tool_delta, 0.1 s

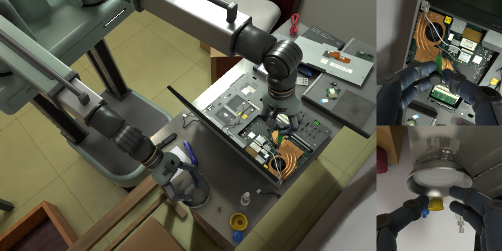R -60 783 220, 61 71 -36, 50 1 87, 26, tips 0 -22 146, 12 21 146, -12 21 147. L 185 690 360, 15 98 -12, -86 19 48, 6, tips 0 11 145, 12 -12 146, -12 -14 146. Camera 828, -8 87 48, 100 10 0

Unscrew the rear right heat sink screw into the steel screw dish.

R500500500500500500499t500500500i500500500m500500500 L502497501500500579494t500484493i500512495m500513495
